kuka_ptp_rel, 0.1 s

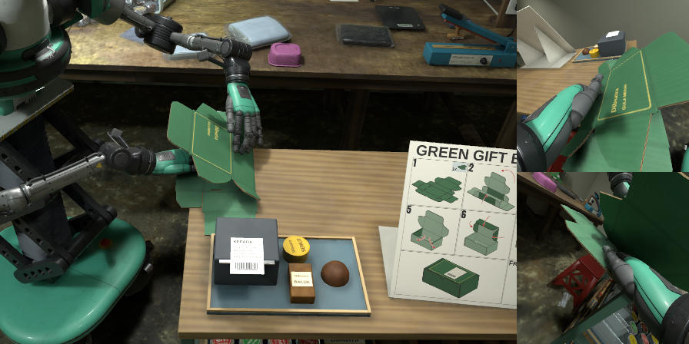R joints 42 38 -63 113 26 -36 22, 469 41 772, 25 29 -92, 60 70 38, 29, tips 56 104 74, 26 143 98, 4 153 103, -18 145 98, -40 122 85. L joints 38 44 -25 102 78 -66 -2, 523 145 855, -15 -38 -91, -82 57 -10, 0, tips 55 -104 74, 24 -108 123, 6 -108 124, -12 -107 121, -36 -114 95. Torso joints 203. Base. Camera 976 -828 1639, -27 72 -64, 92 39 6

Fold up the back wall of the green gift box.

R: GRIP(13.4)
R: SET_index({index_x 0.5, index_y 1.6, index_z -2.0})
R: SET_ring({ring_x 0.5, ring_y -1.0, ring_z 0.5})
L: GRIP(0.5)
L: SET_index({index_x -2.9, index_y 0.8, index_z 0.1})
